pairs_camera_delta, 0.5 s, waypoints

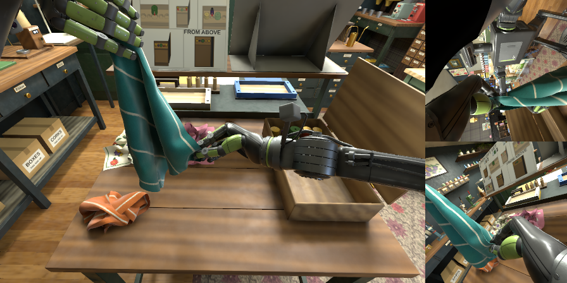R -29 19 426, -93 35 10, -16 -65 75, 0, tips 15 37 125, 21 50 125, 5 49 126, -12 47 122, -27 49 109. L -127 -143 296, 80 36 48, -22 -57 79, 0, tips 12 -48 124, 22 -53 126, 1 -50 127, -13 -47 122, -28 -49 109. Base. Head 0 40. Camera 539, 1 -76 -65

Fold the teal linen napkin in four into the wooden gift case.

R: position x=+64 y=-50 z=+1 rotation rx=+3.3 ry=+11.2 rz=-12.6 thumb thumb_x=+4 thumb_y=+34 thumb_z=-16 index index_x=-1 index_y=-19 index_z=-9 middle middle_x=+0 middle_y=-9 middle_z=-5 ring ring_x=+0 ring_y=+0 ring_z=+0 little little_x=+0 little_y=+0 little_z=+0 | L: position x=-7 y=-5 z=+36 rotation rx=-8.8 ry=-11.8 rz=-4.9 thumb thumb_x=+6 thumb_y=-28 thumb_z=-14 index index_x=-3 index_y=+21 index_z=-9 middle middle_x=+3 middle_y=+11 middle_z=-6 ring ring_x=+0 ring_y=+0 ring_z=+0 little little_x=+0 little_y=+0 little_z=+0 | base forward=+0 left=+0 turn_left=+0.0
